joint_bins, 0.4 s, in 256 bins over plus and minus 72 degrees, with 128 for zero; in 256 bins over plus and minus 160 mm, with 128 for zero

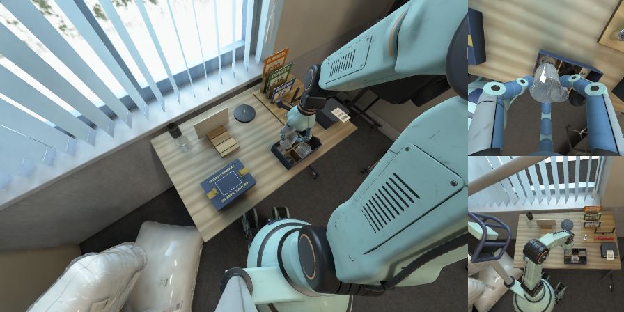R joints 7 8 123 2 40 64, 354 -46 158, -2 0 -100, 30 -95 -1, 47, tips 0 -31 146, 27 17 146, -28 16 146. Torso joints 226. Base. Camera 35 206 690, 42 -3 -91, -7 -100 0

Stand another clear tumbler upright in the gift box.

128 131 129 128 124 128 58 128 128 128 128 128 128 128 128 128 128 128 128 128
